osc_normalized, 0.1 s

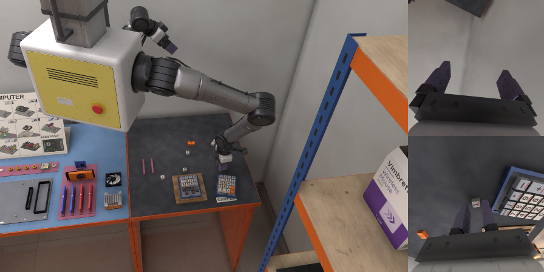R 270 -436 37, 0 0 -100, -88 -48 0, 25. L 456 -118 517, 42 -53 -74, 78 62 -1, 94. Base. Camera -838 -524 1298, 71 12 -70, 23 -97 7

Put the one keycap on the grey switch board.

[0.000, 0.000, -0.025, 0.000, 0.000, 0.000, 0.47, 0.000, 0.000, 0.000, 0.000, 0.000, 0.000, -1.00, 0.000, 0.000, 0.000]
